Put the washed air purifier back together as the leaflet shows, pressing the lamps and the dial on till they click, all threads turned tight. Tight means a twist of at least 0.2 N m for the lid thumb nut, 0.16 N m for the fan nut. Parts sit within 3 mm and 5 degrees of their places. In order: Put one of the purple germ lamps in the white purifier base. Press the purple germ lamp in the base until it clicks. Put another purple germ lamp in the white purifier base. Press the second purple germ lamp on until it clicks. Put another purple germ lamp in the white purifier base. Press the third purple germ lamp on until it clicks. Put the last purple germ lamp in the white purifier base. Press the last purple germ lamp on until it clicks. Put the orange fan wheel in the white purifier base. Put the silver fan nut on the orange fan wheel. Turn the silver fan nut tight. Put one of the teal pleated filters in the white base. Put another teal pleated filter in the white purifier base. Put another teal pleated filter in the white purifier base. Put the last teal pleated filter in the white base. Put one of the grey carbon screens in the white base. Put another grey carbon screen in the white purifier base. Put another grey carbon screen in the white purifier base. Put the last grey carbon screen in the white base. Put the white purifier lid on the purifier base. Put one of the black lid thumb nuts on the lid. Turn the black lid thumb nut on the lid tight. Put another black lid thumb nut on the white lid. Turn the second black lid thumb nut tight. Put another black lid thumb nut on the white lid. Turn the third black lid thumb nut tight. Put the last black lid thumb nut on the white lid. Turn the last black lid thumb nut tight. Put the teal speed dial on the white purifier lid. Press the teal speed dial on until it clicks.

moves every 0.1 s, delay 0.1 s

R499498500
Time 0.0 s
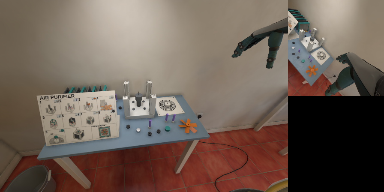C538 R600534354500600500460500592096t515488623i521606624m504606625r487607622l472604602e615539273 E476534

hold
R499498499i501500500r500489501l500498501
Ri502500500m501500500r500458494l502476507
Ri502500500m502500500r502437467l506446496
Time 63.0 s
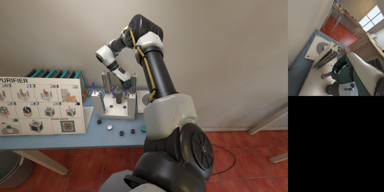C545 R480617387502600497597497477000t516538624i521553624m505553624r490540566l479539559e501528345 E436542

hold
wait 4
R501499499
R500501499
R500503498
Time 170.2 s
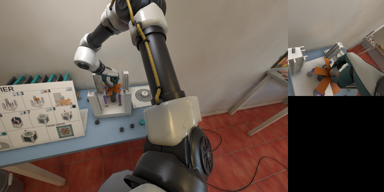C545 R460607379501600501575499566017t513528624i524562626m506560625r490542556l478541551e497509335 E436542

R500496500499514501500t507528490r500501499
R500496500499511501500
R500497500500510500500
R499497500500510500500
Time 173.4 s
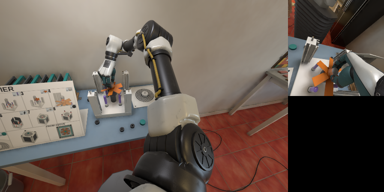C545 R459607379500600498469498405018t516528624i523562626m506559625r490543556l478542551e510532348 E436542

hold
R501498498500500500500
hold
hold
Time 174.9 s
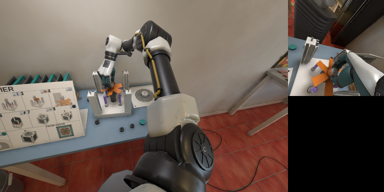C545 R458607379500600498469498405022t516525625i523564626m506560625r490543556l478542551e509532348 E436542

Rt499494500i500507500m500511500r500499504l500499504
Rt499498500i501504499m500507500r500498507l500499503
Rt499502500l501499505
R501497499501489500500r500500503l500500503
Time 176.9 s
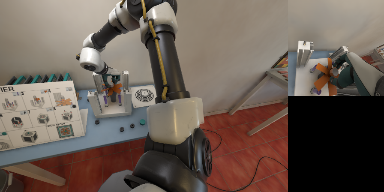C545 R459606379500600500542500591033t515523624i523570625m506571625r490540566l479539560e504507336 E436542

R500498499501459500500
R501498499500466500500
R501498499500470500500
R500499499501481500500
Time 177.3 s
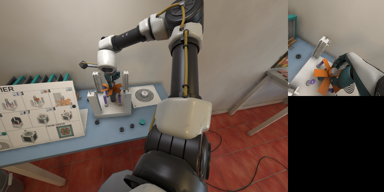C545 R459606379500600499483500598033t515523624i523570625m506571625r490540566l479539560e529515342 E436542

hold
R499498498
hold
hold
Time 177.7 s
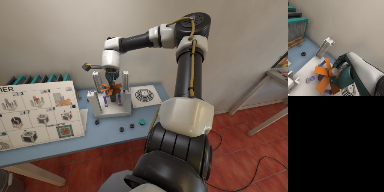C545 R459606379500600500472500596033t515523624i523570625m506571625r490540566l479539560e538524343 E436542

hold
Rt500505500i500496500m500495500
hold
Rt500505500i500496500m500495500
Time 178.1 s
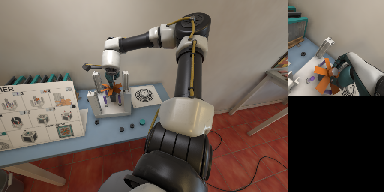C545 R459606379500600500472500596028t515525625i523568625m506568625r490540566l479539560e538524343 E436542

Rt499500500i500496500m500495500
Ri500496500m500495500
Ri500501500m500495500
Rt501508498i500498499m500498498
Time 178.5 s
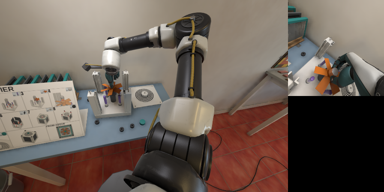C545 R459606379500600500472500596024t515525625i523565625m506563626r490540566l479539560e538524343 E436542

Rt502520495i499493498m500494497r500500497l500500498
Rt503524493i499490497m500492496
Rt502521493r500500497l501500497
Ri499490497m499490496r500500497
Rt503523492i498489497m499489495r500500497l501501497
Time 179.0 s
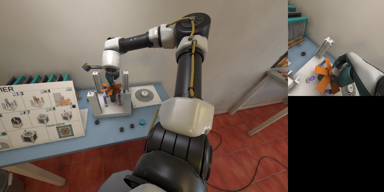C545 R459607379500600500472500596019t515529624i524564625m506563625r490540563l479539557e538524343 E436542

R500497499500503500500t503526491i498487496m499488495r500500497
R500497499500509500500t504529489i498486495m500487494r500500497l500500498
R499497499500516500500t503526491i498488496m500489495l500500498
R499497499500524500500t503522493i498490497m500491496r500501497l500500498
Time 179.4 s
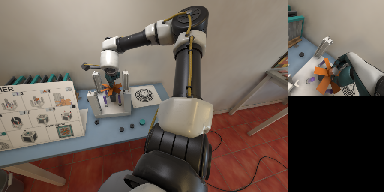C545 R459607379500600500481500598018t514529624i524563625m506561625r490540559l479540554e534520343 E436542

R499497499500529500500t504525491i498489496m500490495l500501498
R500497499500531499500t505528490i498487496m500489495
R500497499500531500500t505529489m500488495r499501499l500501499
R500497500500530500500l500501499
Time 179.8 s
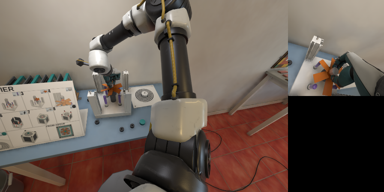C545 R459607379500600500523500597018t514529624i524563625m506562625r491541557l479541552e515509338 E436542

R500497500500530500500r499501499
R500497500500531500500r500502499
R500497500500531500500
R500497500500530500500
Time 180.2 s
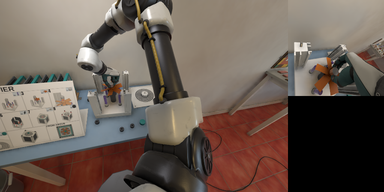C545 R459607379500600500563500578018t513529624i524563625m506562625r490543556l478542551e501508336 E436542

R500497500500530500500
R500497500500531500500t507529489m499487494
R501497500500531500500
R501497500500531500500
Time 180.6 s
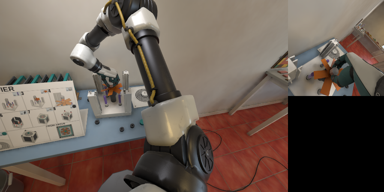C545 R459607379501600500591499542018t513529624i524563625m506562625r490543556l478542551e492512335 E436542

R501497500500531500500
R501497500500531500500
R501497500500530501500
R501497501500530501500t507529489i498486495
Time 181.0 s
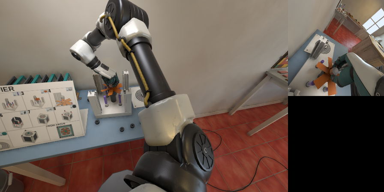C545 R459607379501600500600499498018t514530624i524563625m506562625r490543556l478542551e488518337 E436542

R502497500500531500500
R502497500500531500500
R502497501500531500500
R502496500500530501500
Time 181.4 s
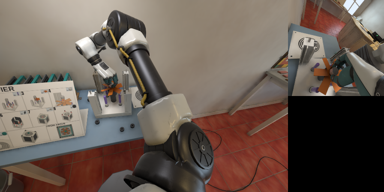C545 R459607379501600500589499455018t515530624i524564625m506562625r490543556l478542551e487526340 E436542

R503496500501531501500
R503497500500531500500
R503497500500531500500
R502496500500531501500
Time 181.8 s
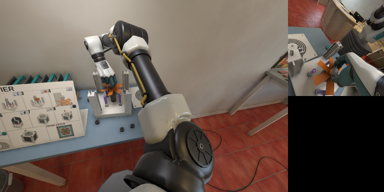C545 R459607379501600500561499421018t514530624i524563625m506562625r490543556l478542551e490532343 E436542

R503496499500531501500
R502496499500531501500
R502496499500527500500t512528489m499484493
R501498498500497500500
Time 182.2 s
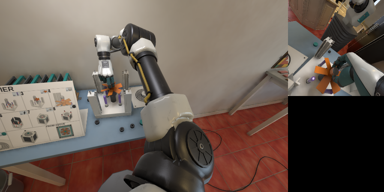C545 R459607379500600500521500402017t509531624i525563625m506564625r490543556l478542551e496534346 E436542

Rt515527489i496485495
hold
Ri496484494m500487494
hold
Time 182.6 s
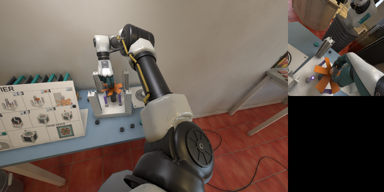C545 R459607379501600500529499404017t512531624i525564625m505562625r490543556l478542551e495534345 E436542

R503498498500502500500
R502497498500509500500
R502497498500517500500
R503497498500515500500t514528489
hold
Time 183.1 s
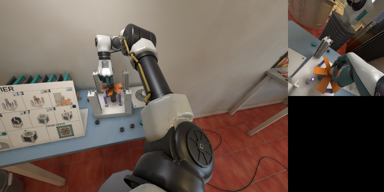C545 R459607379501600500517499402017t511531624i525564625m505561625r490543556l478542551e498534346 E436542

hold
R501498498500500500500
Rt516528488i496483493
hold
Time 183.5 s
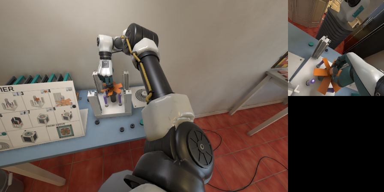C545 R459607379501600500513500401017t511531624i525564625m505561625r490543556l478542551e498534346 E436542

hold
R501498498500500500500
hold
hold
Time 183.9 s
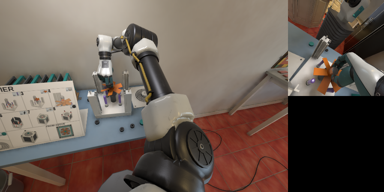C545 R458607379501600500514500401017t513530624i524565625m505561625r490543556l478542551e498534346 E436542

hold
Rt515528488i496481493
Rt509516495i498489497m500494497
Rt501502500i500499500m500499500
Rt500498500i500502500m500502500
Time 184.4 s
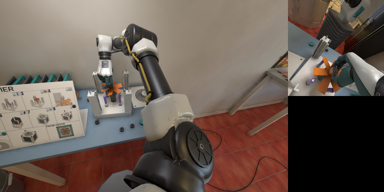C545 R458607379501600500514500401018t513530624i524565625m505561625r490543556l478542551e498534346 E436542

Rt500497500i500504500m500504500
Rt501492500i500508500m500510500r500499502l500499501
Rt502492500i499508500m501511500r500498504l500499504
Rt502495500i499503500m501507500r500496505l500499503
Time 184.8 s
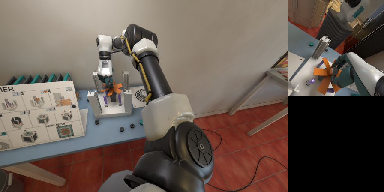C545 R459607379501600500513499401027t513525624i525570625m505566625r490543556l478541551e498534346 E436542

Rt501499500m501502500r500498506l501499505
Ri500498500r500500504l500500503
Rr500501503l500500503
Rr500500502
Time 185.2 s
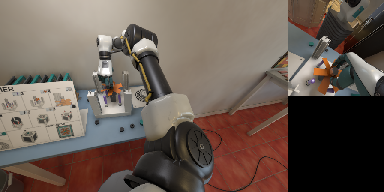C545 R459607379501600500513499401037t515521624i524573625m506573625r490540563l478540556e498534346 E436542

Rr500500502l500500501
R501495498r500500502l501500501
R502489498500502500500
R503480497500503501500
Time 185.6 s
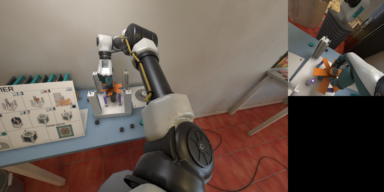C545 R459606379501600500513499401036t515521624i524572625m506572625r490540566l478540558e498534346 E436542

R502468496500504501500l500499501
R501461493501507500500
R499461488500513500500
R499463484500516500500
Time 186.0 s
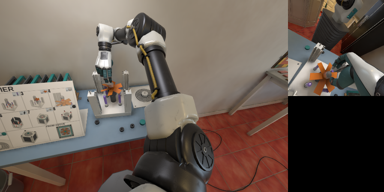C545 R459593377500600500503500400036t515521624i524572625m506572625r490540566l479539559e503527345 E436542

R499465483500517500500
R499467483500517500500
R499469484500516500500
R500476487500513500500
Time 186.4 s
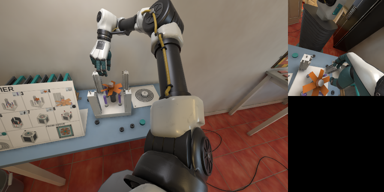C545 R458579371500600500478500402036t515521624i524572625m506572625r490540566l478539559e514519344 E436542

R500484492500509500500
R500492496499505500500
R500496497
hold
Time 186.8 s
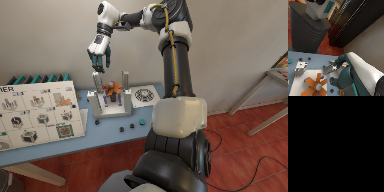C545 R458573368500600500467500406036t515521624i524572625m506572625r490540566l478539559e520516343 E436542

hold
hold
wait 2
B503502499
B508507498
